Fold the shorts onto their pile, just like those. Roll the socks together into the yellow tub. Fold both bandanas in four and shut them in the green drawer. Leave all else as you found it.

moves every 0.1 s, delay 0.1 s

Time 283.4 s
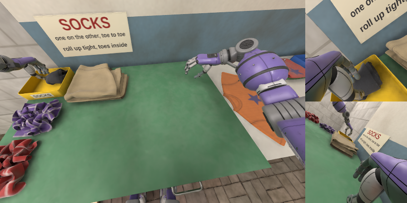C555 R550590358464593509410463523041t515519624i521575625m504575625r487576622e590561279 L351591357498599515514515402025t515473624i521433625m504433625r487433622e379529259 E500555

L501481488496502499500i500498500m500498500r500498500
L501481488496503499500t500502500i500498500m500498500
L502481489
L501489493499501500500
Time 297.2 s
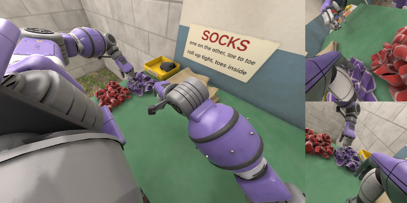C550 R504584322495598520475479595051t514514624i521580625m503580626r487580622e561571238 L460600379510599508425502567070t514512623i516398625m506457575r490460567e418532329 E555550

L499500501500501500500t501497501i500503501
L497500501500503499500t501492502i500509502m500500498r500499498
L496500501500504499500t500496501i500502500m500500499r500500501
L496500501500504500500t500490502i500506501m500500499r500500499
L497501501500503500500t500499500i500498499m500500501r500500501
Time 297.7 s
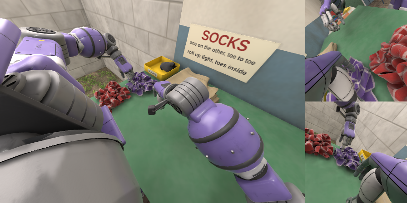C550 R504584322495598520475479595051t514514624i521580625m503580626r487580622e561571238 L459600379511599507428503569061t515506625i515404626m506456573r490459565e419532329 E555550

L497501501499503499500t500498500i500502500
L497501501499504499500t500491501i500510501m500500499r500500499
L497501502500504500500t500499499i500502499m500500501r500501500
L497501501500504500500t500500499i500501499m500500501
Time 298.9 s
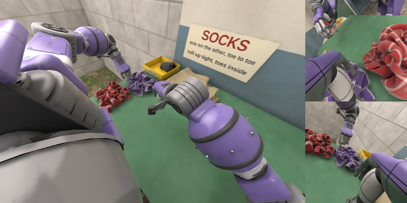C550 R504584322495598520475479595051t514514624i521580625m503580626r487580622e561571238 L456602380515599505439505579042t515493625i516417625m506456574r490460566e425531333 E555550

L500504499t500495500i500504500
L500504500i500504500
L499505500t500495500i500505500
L499505500
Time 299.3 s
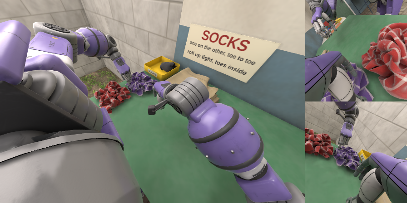C550 R504584322495598520475479595051t514514624i521580625m503580626r487580622e561571238 L456603380514599505440505580034t515488625i516422626m506456574r490460566e425531333 E555550

L500506499t500496500i500504500
L500506500t500496500
L500506500t500496500i500505500
L500507500t500495500
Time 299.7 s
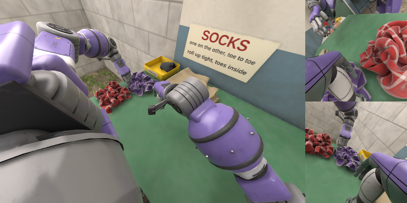C550 R504584322495598520475479595051t514514624i521580625m503580626r487580622e561571238 L456606380514599505440505580027t515483625i516427626m506456574r490460566e427531334 E555550

L500507500t499495500i499503500
Lt500498500
L500501500t500492498i500508498m500500498r500500499
Lt500498500i500501500m499500500r499500500
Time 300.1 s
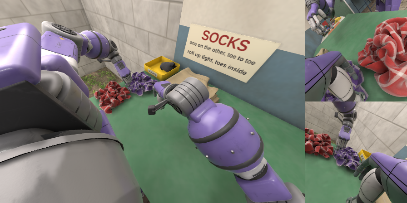C550 R504584322495598520475479595051t514514624i521580625m503580626r487580622e561571238 L456608380514599505440505580020t515478625i515430626m506456574r490460566e428532335 E555550

Li500498500m500500501r500500501
Lm500500501r500500501
hold
hold
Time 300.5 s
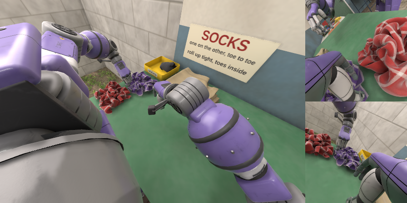C550 R504584322495598520475479595051t514514624i521580625m503580626r487580622e561571238 L456608380514599505440505580018t515476625i515431625m506456574r490460567e428532335 E555550

L500502500
L500506500499500500500
L500507500
L500507500
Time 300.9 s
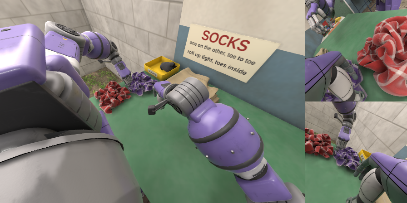C550 R504584322495598520475479595051t514514624i521580625m503580626r487580622e561571238 L456610380514599504440506580018t515476625i515431625m506456574r490460567e429532335 E555550

L500505500499500499500
L500505499t500498500i500501500e503505500
Lt501494499i500503500r500500499e501505500
L500505499499501499500t501487497i501510498m500500497r500500497
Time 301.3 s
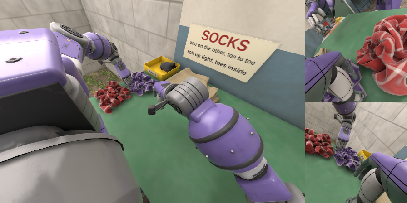C550 R504584322495598520475479595051t514514624i521580625m503580626r487580622e561571238 L456610380515599504439506579017t514476624i515431625m506456574r490460567e431533336 E555550

L501505498498501499500t503478494i503518495
Lt504471490i504523491m500500497r500500497
L502503498498500499500t503479492i502518492m500500497r500500497
Lt502484494i501514494m500500497r500500497
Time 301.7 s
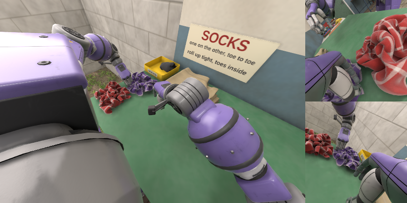C550 R504584322494598520475479595051t514514624i521580625m503580626r487580622e560571238 L456612379516599502440508580000t516460620i518446621m506456571r490460563e431534336 E555550

L501501499499501499500t503484494m500500497r500500497
L501501499499501499500t503483494i503515494m500500497r500499497
L501502499499500499500t503483493i503517493m500500497r500499497
L501502499499500499500t503482493i503518493m500500497r500499497
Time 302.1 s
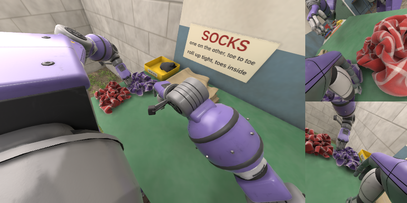C550 R504584322495598520475479595051t514514624i521580625m503580626r487580622e561571238 L457612379517598501441510580000t515459621i517444622m506456567r490459559e432534337 E555550

Lt503481492i503519492m500500497r500499498
L500502499499500500500m500499498
L500502498498500500500t502479491i501520490m500499498r500499499
hold
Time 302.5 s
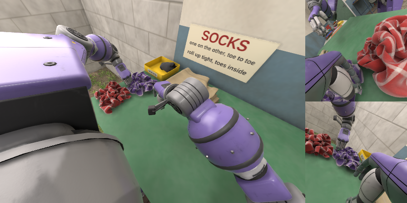C550 R504584322495598520475479595051t514514624i521580625m503580626r487580622e561571238 L457612379518598499441511580000t515459622i518445623m506456564r490458556e433535337 E555550

L500503499499501499500
L500503499499501499500
Li502521490
L501503499499500500500
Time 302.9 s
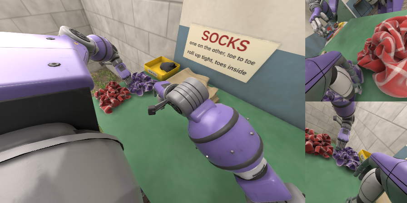C550 R504584322495598520475479595051t514514624i521580625m503580626r487580622e561571238 L457611379519598498441513580000t516459622i518445623m506455563r490457556e434535337 E555550

hold
hold
hold
L504493499500497500500
L507483498501494501500
